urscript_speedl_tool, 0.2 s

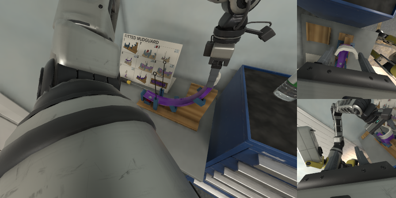R 297 26 115, -91 22 35, 41 63 66, 50. L 225 230 311, 11 99 -6, -48 0 -88, 74. Base. Head 60 48. Camera 1270, 0 74 67, 100 0 0

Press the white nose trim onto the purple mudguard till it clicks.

speedl(in_tool([0.000, 0.000, 0.000, 0.00, 0.00, 0.00]), a=5) # right
rq_move(138) # right
speedl(in_tool([0.005, 0.002, -0.054, 0.00, 0.00, 0.00]), a=5) # left
rq_move(83) # left
set_base([0.000, 0.000, 0.00])
set_head([0.00, 0.00])
